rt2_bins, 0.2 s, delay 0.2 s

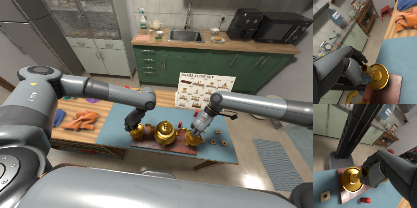R 380 -196 205, 0 -1 -100, -70 71 0, 21, tips 14 27 123, 25 66 124, 6 64 124, -14 43 56. L 384 168 206, -1 0 -100, 74 -68 -1, 44, tips 17 -16 124, 26 -77 125, 6 -77 125, -13 -40 66. Base. Camera 124 8 772, 60 7 -80, 11 -99 0

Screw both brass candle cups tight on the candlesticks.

0 128 127 128 127 128 132 237 128 128 128 128 128 128 128 128 128 128 128 128 128 128 128 128 128 128 138 128 128 128 128 128 128 128 128 128 128 128 128 128 128 128
